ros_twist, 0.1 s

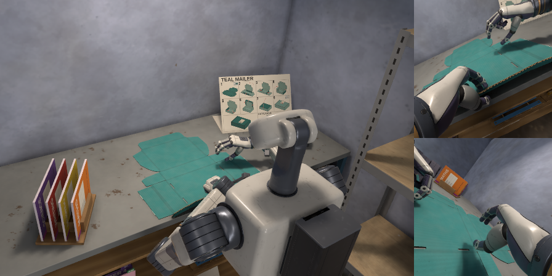R 664 -276 914, 27 63 -73, 29 67 68, 49, tips 15 15 125, 24 78 125, 6 79 125, -10 41 66, -22 39 59. L 489 -144 866, 14 -32 -94, -99 4 -16, 18, tips 15 -30 124, 24 -65 125, 6 -62 126, -10 -40 66, -22 -39 59. Base. Camera -474 625 1923, 69 -49 -54, -53 -84 8

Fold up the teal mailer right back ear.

right_twist: {linear: {x: 0.000, y: 0.000, z: 0.000}, angular: {x: 0.00, y: 0.00, z: 0.00}}
right_gripper: {position: 0.049}
right_thumb: {thumb_x: 0.000, thumb_y: 0.000, thumb_z: 0.000}
right_index: {index_x: 0.000, index_y: 0.000, index_z: 0.000}
right_middle: {middle_x: 0.000, middle_y: 0.000, middle_z: 0.000}
right_ring: {ring_x: 0.000, ring_y: 0.000, ring_z: 0.000}
right_little: {little_x: 0.000, little_y: 0.000, little_z: 0.000}
left_twist: {linear: {x: -0.007, y: 0.005, z: 0.002}, angular: {x: 0.00, y: 0.00, z: 0.00}}
left_gripper: {position: 0.010}
left_thumb: {thumb_x: 0.000, thumb_y: -0.017, thumb_z: 0.000}
left_index: {index_x: 0.000, index_y: 0.013, index_z: 0.000}
left_middle: {middle_x: 0.000, middle_y: 0.019, middle_z: 0.000}
left_ring: {ring_x: 0.000, ring_y: 0.000, ring_z: 0.000}
left_little: {little_x: 0.000, little_y: 0.000, little_z: 0.000}
cmd_vel: {linear: {x: 0.000, y: 0.000}, angular: {z: 0.00}}
